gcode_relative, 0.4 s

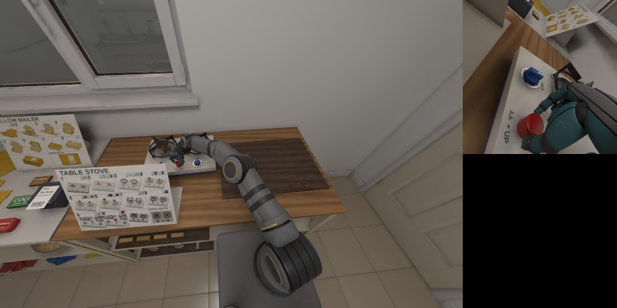R 565 390 87, 0 0 -100, 43 90 0, 21, tips 9 16 105, 15 61 106, 6 37 59. Base. Head -6 49. Camera 18 152 754, 66 -7 -75, -10 -100 0

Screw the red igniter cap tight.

G91 G1 X-0.1 Y0.1 Z-0.7 A0.0 B0.0 C0.0 S4.3
M100 (thumb) -4.4 12.2 0.1
M100 (index) 5.5 -11.4 -1.0
